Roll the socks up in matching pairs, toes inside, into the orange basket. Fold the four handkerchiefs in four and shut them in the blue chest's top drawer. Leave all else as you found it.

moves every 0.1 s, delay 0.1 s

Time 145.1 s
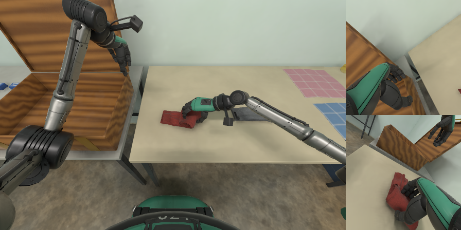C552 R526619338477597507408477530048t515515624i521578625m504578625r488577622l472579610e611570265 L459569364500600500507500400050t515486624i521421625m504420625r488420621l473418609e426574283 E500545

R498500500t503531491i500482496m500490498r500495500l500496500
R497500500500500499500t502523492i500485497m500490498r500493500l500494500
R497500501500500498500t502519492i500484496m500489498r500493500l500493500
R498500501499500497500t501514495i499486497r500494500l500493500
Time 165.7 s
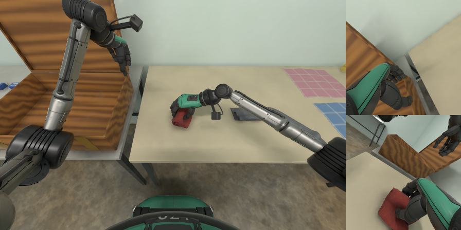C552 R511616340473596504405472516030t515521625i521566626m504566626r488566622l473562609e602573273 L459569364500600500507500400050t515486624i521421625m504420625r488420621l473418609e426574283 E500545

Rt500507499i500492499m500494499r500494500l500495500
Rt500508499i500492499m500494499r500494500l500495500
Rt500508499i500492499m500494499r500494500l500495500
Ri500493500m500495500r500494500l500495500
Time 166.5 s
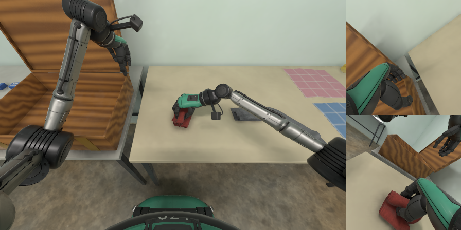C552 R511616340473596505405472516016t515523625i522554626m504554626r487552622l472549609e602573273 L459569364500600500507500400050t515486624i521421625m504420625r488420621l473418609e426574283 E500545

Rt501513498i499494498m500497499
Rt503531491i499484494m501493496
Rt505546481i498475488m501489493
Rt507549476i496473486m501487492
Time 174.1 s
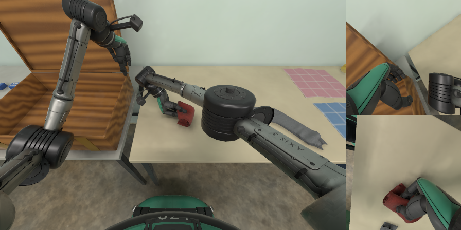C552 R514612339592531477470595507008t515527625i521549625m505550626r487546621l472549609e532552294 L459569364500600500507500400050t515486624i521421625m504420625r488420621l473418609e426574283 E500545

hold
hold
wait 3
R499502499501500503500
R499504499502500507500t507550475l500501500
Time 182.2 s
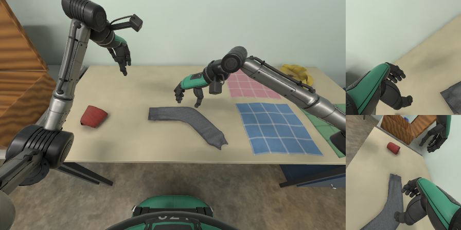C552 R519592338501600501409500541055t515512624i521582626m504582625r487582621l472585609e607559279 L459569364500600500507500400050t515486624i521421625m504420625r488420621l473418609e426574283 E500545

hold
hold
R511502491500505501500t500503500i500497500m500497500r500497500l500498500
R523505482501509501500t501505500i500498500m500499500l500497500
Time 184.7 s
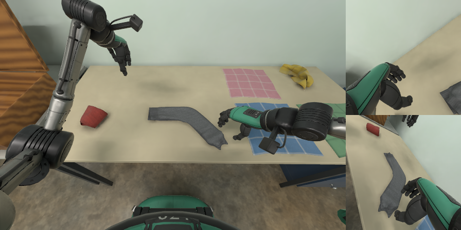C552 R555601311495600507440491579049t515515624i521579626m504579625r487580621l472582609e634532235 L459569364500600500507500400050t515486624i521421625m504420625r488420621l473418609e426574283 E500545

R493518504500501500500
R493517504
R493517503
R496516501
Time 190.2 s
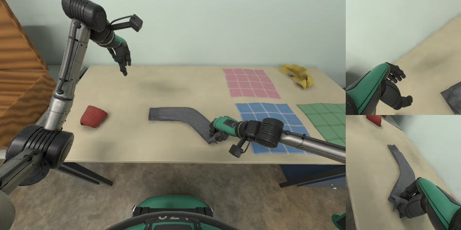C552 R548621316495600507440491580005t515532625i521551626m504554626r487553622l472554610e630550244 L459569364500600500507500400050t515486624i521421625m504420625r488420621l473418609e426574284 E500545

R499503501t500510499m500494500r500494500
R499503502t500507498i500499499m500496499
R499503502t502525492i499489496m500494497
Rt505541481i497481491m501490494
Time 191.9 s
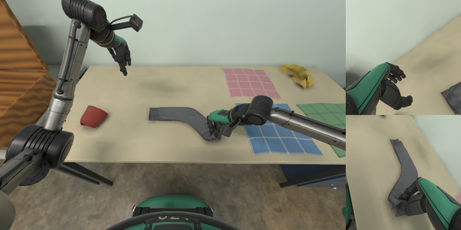C552 R547616318508599488440514579000t515535626i521549625m507550626r487546622l472549610e624557255 L459569364500600500507500400050t515486624i521421625m504420625r488420621l473418609e426574283 E500545

R497494503489500492500
R497494503489500492500
R497494503489500492500
R497495503490500492500
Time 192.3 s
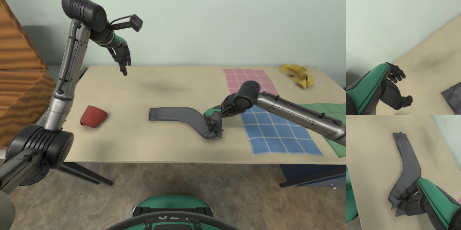C552 R546614319521593471444536575000t514535626i521549625m507550625r487546622l472549610e618560264 L459569364500600500507500400050t515486624i521421625m504420625r488420621l473418609e426574283 E500545

R498497502493499494500
hold
R500499500500500500500
hold
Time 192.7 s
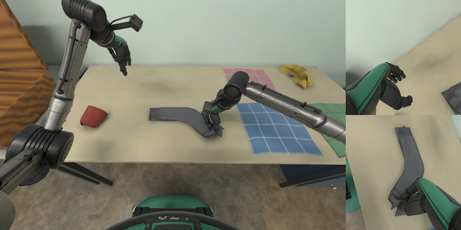C552 R546612319529588462447548570000t514535626i521548625m507550625r487546622l472549610e613561270 L459569363500600500507500400050t515486624i521421625m504420625r488420621l473418609e426574283 E500545

hold
R499499502497500498500
R497498504493500495500
R495497506491500493500
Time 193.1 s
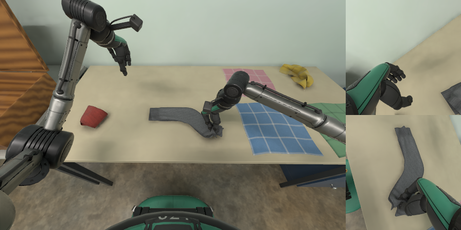C552 R545612320529587461447549569000t514535626i521548625m507550625r487546622l472549610e612561271 L459569364500600500507500400050t515486624i521421625m504420625r488420621l473418609e426574284 E500545

R494496506490500492500
R495496506490500492500
R495496506490500492500
R495496506490500492500
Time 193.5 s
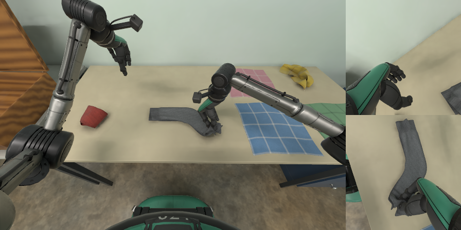C552 R544610322538577449453563562000t514535626i521548625m506550625r487546622l472549610e604562280 L459569363500600500507500400050t515486624i521421625m504420625r488420621l473418609e426574283 E500545

R495497505490500492500e478493519
R494499506490500492500e479488519
R494501508490500493500e477487520
R494504509490500493500e474488519
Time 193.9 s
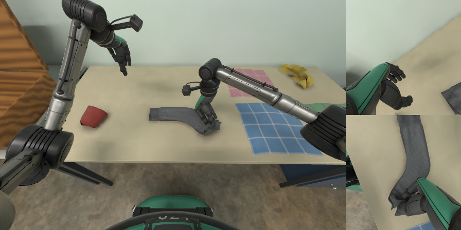C552 R542609324546564439462577551000t514535626i521548625m506550625r487546622l472549610e594560288 L459569364500600500507500400050t515486624i521421625m504420625r488420621l473418609e426574283 E500545

R493505510490500493500e472488517
R493504509491500492500m499487493e469488516
R493504509491500492500e467490514
R494505508492500494500e469492511
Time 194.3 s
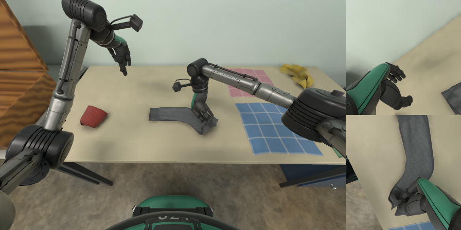C552 R540610327552550431469586540000t514535626i521548625m506550625r487546622l472549610e582554295 L459569364500600500507500400050t515486624i521421625m504420625r488420621l473418609e426574283 E500545

R495507507494500496500e475496507
R496508506496500497500t508549471m503488494e478499504
R496509506497500497500
R497506504
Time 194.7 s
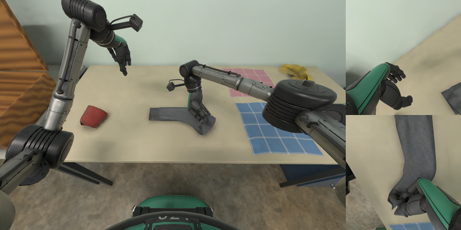C552 R537612330555537425478593529000t514536625i521549625m503548625r487546622l472549610e570552299 L459569363500600500507500400050t515486624i521421625m504420625r488420621l473418609e426574283 E500545

hold
R500500500500499500500m502487493
hold
hold
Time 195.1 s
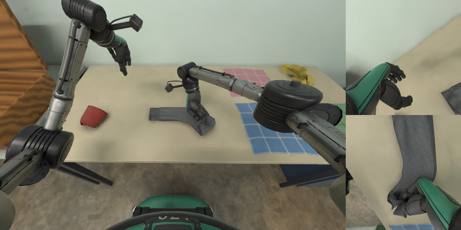C552 R536614331556535425479594528000t514536625i521549625m503549625r487546622l472549610e566553299 L459569363500600500507500400050t515486624i521421625m504420625r488420621l473418609e426574283 E500545

hold
Rt507544476i497478488m502491494r500502500l500501500
R500499500501500501500t504524490i499497498m501501498r500508500l499507500
R500499500502500501500t501501498i500510500m499512500r500512500l499512500
R500498500502500501500t500492499i499515501m499513500r500514500l500514500
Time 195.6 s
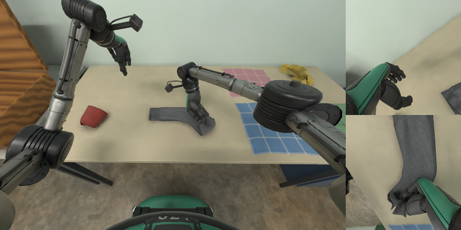C552 R536614331556535425479594528000t515537625i522551626m506551625r487549622l472551610e567553299 L459569363500600500507500400050t515486624i521421625m504420625r488420621l473418609e426574283 E500545

Rt500488500i499512499m499512500r500511500l501508500
R499499500501500501500i500507499m499506500l501506500
R499499500502500501500t500497500i500501499m499501500
R500499500502501501500i500499500m500499500
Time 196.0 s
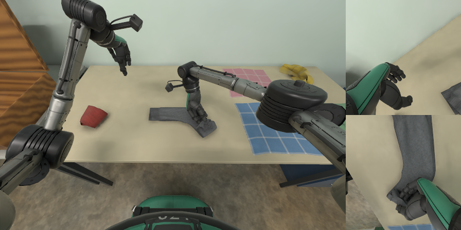C552 R536614332556537426478593530020t515530624i521565626m504565625r487563622l472564610e568553299 L459569363500600500507500400050t515486624i521421625m504420625r488420621l473418609e426574283 E500545

R500498500501500501500t500501500
R499499501501500502500t500499500i500501500m500502500r500502500l500502500
R498499503504500503500m500502500
R496498506507500504500
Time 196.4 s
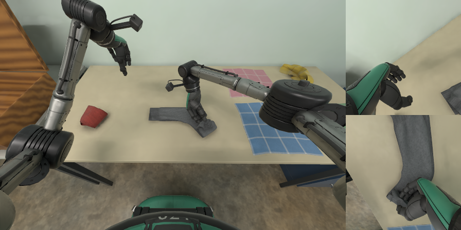C552 R536613332555541427476591532021t515529624i521565625m504565625r487565622l472567610e570552299 L459569363500600500507500400050t515486624i521421625m504420625r488420621l473418609e426574283 E500545

R495498507508500505500
R494498507507500506500
R495499507507500506500
R494498508508500506500t500497500i500503500m500503500r500503500l500503500
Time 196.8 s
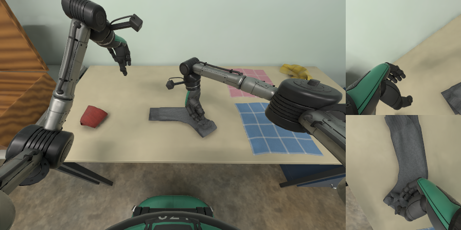C552 R534613335552551432469586541024t515527624i521566625m504567625r487567622l472568610e574552298 L459569364500600500507500400050t515486624i521421625m504420625r488420621l473418609e426574283 E500545

R495497507508500506500
R495495506508500506500
R496494506508500505500
R496494506507500505500
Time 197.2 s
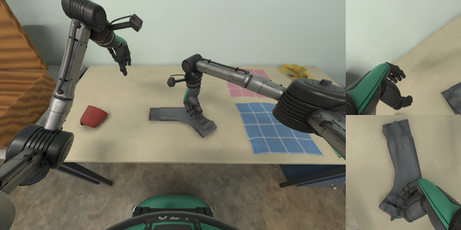C552 R531612338547563438462577551029t515525624i521569625m504569625r487569622l472571610e578551298 L459569363500600500507500400050t515486624i521421625m504420625r488420621l473418609e426574283 E500545

R496494506507500506500
R496494505508500506500t500497500i500503500m500503500r500503500l500504500
R499493500509500507500t500491500i500509500m500508500r500509500l500509500
R503491496511500508500i500509500m500508500l501509500
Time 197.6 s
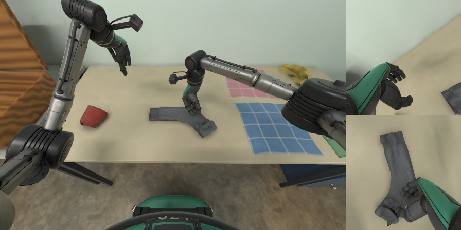C552 R529610341541573446456568559031t515524624i521570625m504570625r487570622l472572610e583550296 L459569363500600500507500400050t515486624i521421625m504420625r488420621l473418609e426574283 E500545

R505489493512501509500e533496486
R505489493511501509500r500502500
R505490493511500509500
R505491493511500509500
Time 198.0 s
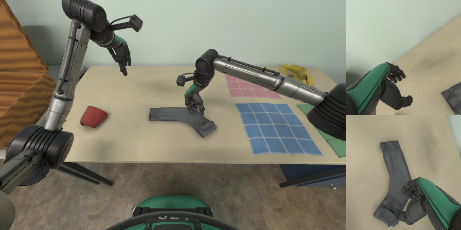C552 R530607339531586459449551569047t514516624i521578625m504578625r487578622l473581610e595549291 L459569364500600500507500400050t515486624i521421625m504420625r488420621l473418609e426574283 E500545

R506490493512500508500
R506490493511500508500
R505490493511500509500
R505491493511500509500
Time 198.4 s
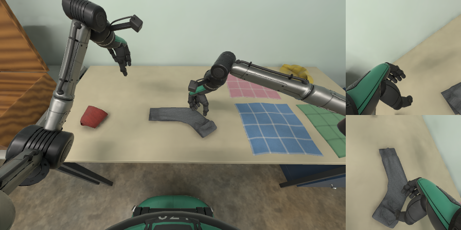C552 R532603337520595475443532576048t514516624i521579625m504578625r487579622l473581610e607549283 L459569364500600500507500400050t515486624i521421625m504420625r488420621l473418609e426574283 E500545

R505490493512500509500
R505491493511500508500
R503495495506500505500
R501498498502500502500
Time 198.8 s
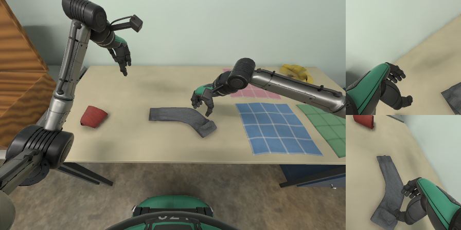C552 R534599335507599492440511580048t514516624i521579625m504578625r487579622l473581610e617549273 L459569364500600500507500400050t515486624i521421625m504420625r488420621l473418609e426574283 E500545

hold
hold
R505505495503500502500t501501500r500499500l500499500
R510509489506501505500i500499500m500499500
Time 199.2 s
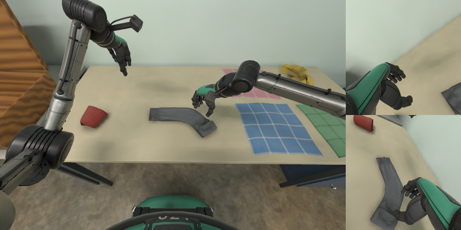C552 R534599335505600493440508580048t514516624i521579625m504578625r487579622l473581610e618549272 L459569364500600500507500400050t515486624i521421625m504420625r488420621l473418609e426574283 E500545

R513511485508501506500
R512511485508500506500
R511512486508500506500
R511512486508501506500
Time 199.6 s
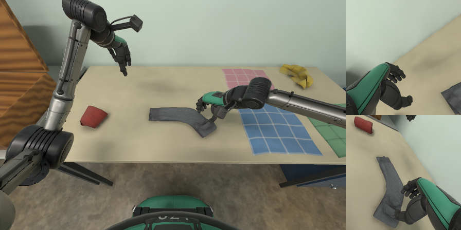C552 R538603330497600504441495580046t515517624i521578625m504577625r487578622l473580610e624548261 L459569364500600500507500400050t515486624i521421625m504420625r488420621l473418609e426574283 E500545

R511511486508501506500
R511512487507500505500
R507515491504500503500
R502519496
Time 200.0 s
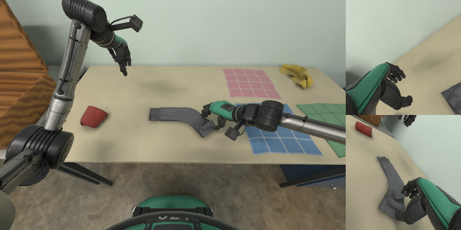C552 R542608325489598515442481579046t515517624i521578625m504577625r487578622l473580610e629546250 L459569364500600500507500400050t515486624i521421625m504420625r488420621l473418609e426574283 E500545

R500521499
R500519500
R500512500
hold
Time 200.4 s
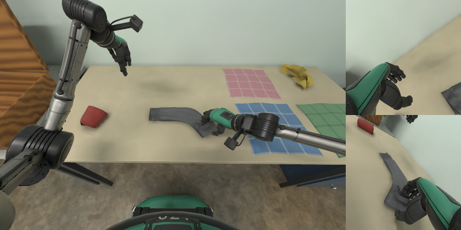C552 R543616324488598516443480579046t515517624i521578625m504577625r487578622l473580610e629548249 L459569364500600500507500400050t515486624i521421625m504420625r488420621l473418609e426574283 E500545

hold
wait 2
R500501500
R500502500
R500503500500499499500
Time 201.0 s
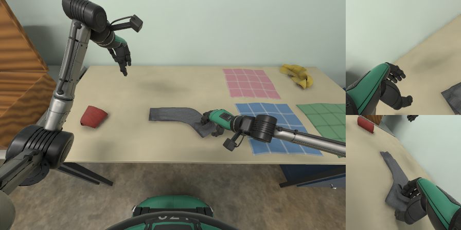C552 R543617324488598516443480579046t515517624i521578625m504577625r487578622l473580610e629549249 L459569364500600500507500400050t515486624i521421625m504420625r488420621l473418609e426574283 E500545

R500503500
R499503500
R499503499499500500500
hold
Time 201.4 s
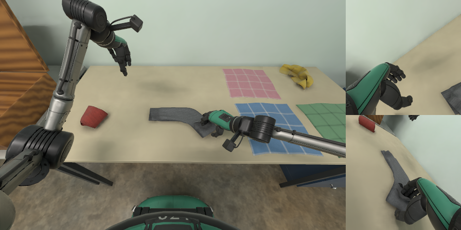C552 R543619324489598516442480579046t515517624i521578625m504577625r487578622l473580610e628550250 L459569364500600500507500400050t515486624i521421625m504420625r488420621l473418609e426574283 E500545

R500500500
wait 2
R500500501m500499500r500499500l500501500
R499500502t500504500i500496500m500495500r500495500l500495500
Rm500495500r500495500l500491500
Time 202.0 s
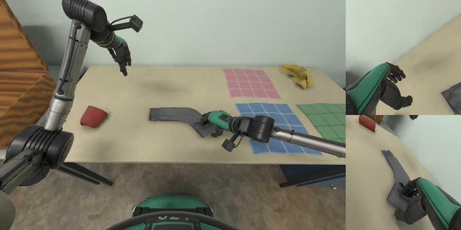C552 R543619324489598515442481579046t515517624i521578625m504577625r487578622l473580610e628550250 L459569364500600500507500400050t515486624i521421625m504420625r488420621l473418609e426574283 E500545

R499500502499500499500t500504500i500496500m500495500r500494500l500497500
R499500502t500503500i500496500m500496500r500496500l500497500
R498500502t500503500i500496500
R498500502500501500500t499500500i500499500m500499500r500498500l500497499
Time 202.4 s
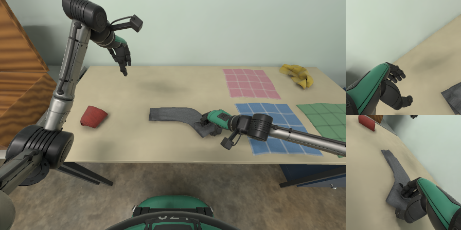C552 R542620325490598514442482579035t515521624i521573625m504571625r487571622l473574610e628551251 L459569364500600500507500400050t515486624i521421625m504420625r488420621l473418609e426574283 E500545

R499500502t501515497i500493499m500495499r500495500l500494499
R499500502498500498500t503532490i500484496m500490497l500495500
R498499502496500497500t505542481i499477492m501487495r500496500l500496500
R498498502495500497500t504530485i499482493m501489496r500495500l500495500
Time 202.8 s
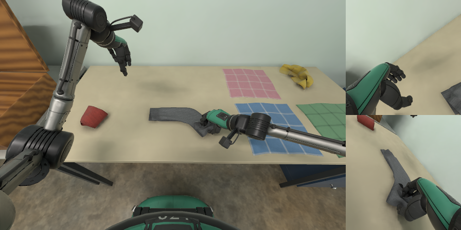C552 R542620326491599513442484580012t516537621i521563624m504565624r487566622l473568609e627551253 L459569364500600500507500400050t515486624i521421625m504420625r488420621l473418609e426574283 E500545

R498499502495500497500t502517491i499486495m500492498r500495500l500495500
R499499502496500497500t501510496i500489497m500494499r500495500l500495500e496498511
R499499502496500497500t500504500i500492499m500496500r500496500
Rt500497502i500495500m500497500r500497500l500497500
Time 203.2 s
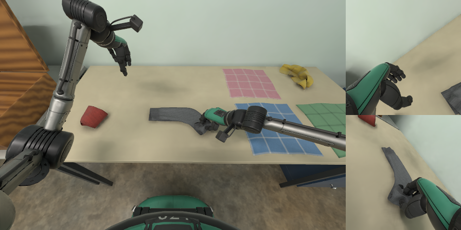C552 R541619326495600507441492581002t516544619i520562624m504560624r487561622l472562609e626551256 L459569364500600500507500400050t515486624i521421625m504420625r488420621l473418609e426574283 E500545

Rt499494502i500497500m500498500r500497500l500497500
R500499500t499492503i500500501m500499501r500497500l500497500
Rt499493503
hold
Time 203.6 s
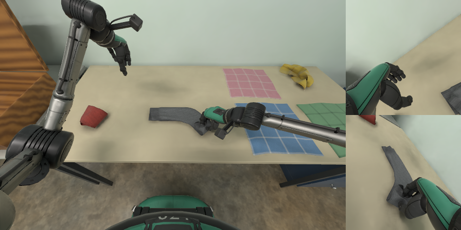C552 R541619327497600505441494581008t516537622i521560625m504559625r487557622l472558609e625551258 L459569363500600500507500400050t515486624i521421625m504420625r488420621l473418609e426574283 E500545

Rt500499500m500499500r500498500l500498500
Rt500501500i500499500
Rm500499500l500498500
R500501499501500501500r500501500l500501500
R500502499503500502500t500499500i500501500m500503500r500505500l500505500
R501502499504500503500t500497500i500503500m500505500r500509500l500507500
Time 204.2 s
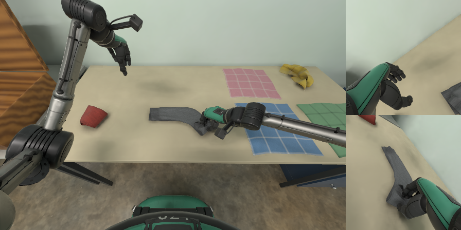C552 R541619327496600505441494581011t515533624i521560626m504558625r487554622l472556609e625551258 L459569363500600500507500400050t515486624i521421625m504420625r488420621l473418609e426574283 E500545

R501502499505500503500m500505500r500508500l500508500
hold
hold
hold
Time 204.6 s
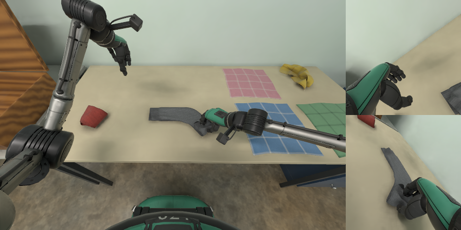C552 R541620327493599511442487580017t515531624i521563626m504563625r487563622l472565609e626551255 L459569363500600500507500400050t515486624i521421625m504420625r488420621l473418609e426574284 E500545

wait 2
Rt500502500i500498500m500499500r500497500l500498500
Rt500505500i500495500m500495500r500494500l500495500
R500501500t500505500i500494500r500494500
R500502500t500505500i500494500m500495500r500494499l500495500
R500502500t500505500i500493500m500495500r500494499l500495500
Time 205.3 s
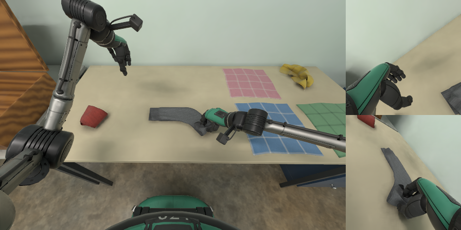C552 R541620327493599511442487580012t515533624i521560626m504560625r487560622l472562609e626551255 L459569363500600500507500400050t515486624i521421625m504420625r488420621l473418609e426574283 E500545

R500502500t500505500i500493499m500495500r500494500l501495500
Rt500506500i500491499m500495500r500495500l501495500
R500502499500500500500t500503499i500495499m500494500r500495500l500495500
Ri500496499m500494500r500495500l500495500
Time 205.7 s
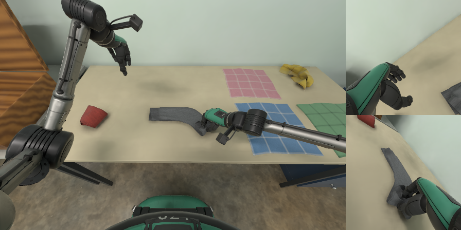C552 R541620327492599511442487580005t515535626i521555627m504555626r487552622l473555609e626551255 L459569364500600500507500400050t515486624i521421625m504420625r488420621l473418609e426574284 E500545

Rm500493499l500495500
Rt502521494i499489496m501495497
Rt504537484i498481491m501492494
Rt507549472i498473486m501488492
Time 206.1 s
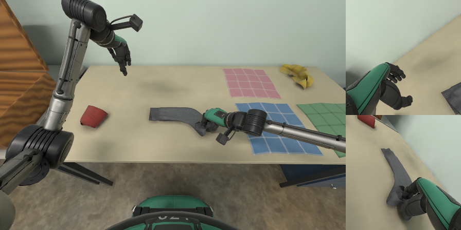C552 R541620327492599511442486580003t515534626i521553626m504551627r487547622l472549609e626551255 L459569364500600500507500400050t515486624i521421625m504420625r488420621l473418609e426574283 E500545

Rt506548471
Ri495473486
R501501500i497471486
Rt507546472m504488494
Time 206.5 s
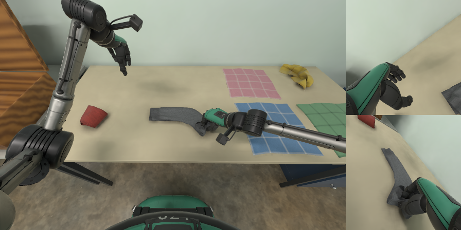C552 R541620327492599511442486580000t515539625i521554626m501550625r487547622l472549609e626551255 L459569364500600500507500400050t515486624i521421625m504420625r488420621l473418609e426574284 E500545

R501502501t507547472
Ri497470485
R501502500500500500500t507548471m504487493
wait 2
R500499502495501497500
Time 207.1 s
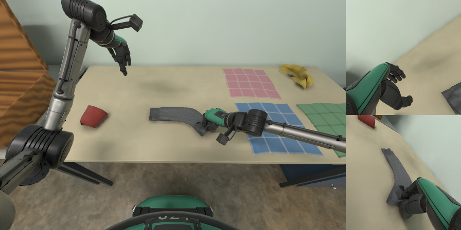C552 R541620327492599511442486580000t515538625i521553627m502550625r487547622l472549609e626551255 L459569364500600500507500400050t515486624i521421625m504420625r488420621l473418609e426574284 E500545

R499495503490501493500
R498493504488500492500
R497492504488500492500
R497491503489500492500
